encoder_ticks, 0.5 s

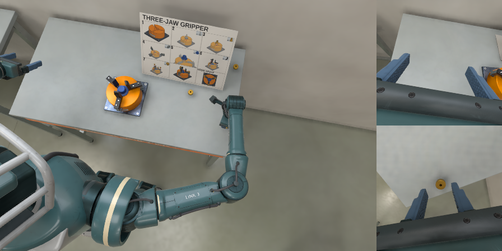R joints 67 67 -79 76 -96 78 -72, 471 -477 82, -1 0 -100, 99 -15 -1, 47. L joints 10 41 16 122 -135 85 7, 488 384 239, 74 -6 -67, -8 -100 0, 110. Torso joints 493. Base. Camera 150 -385 1079, 25 7 -97, 23 -97 -1
2811,2807,1146,2917,956,2938,1229,47,2158,2515,2225,3434,515,3017,2124,110,493,0,0,2048

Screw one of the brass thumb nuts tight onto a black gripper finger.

2805,2811,1145,2898,954,2930,1200,47,2159,2515,2225,3434,515,3017,2125,110,493,0,0,2048
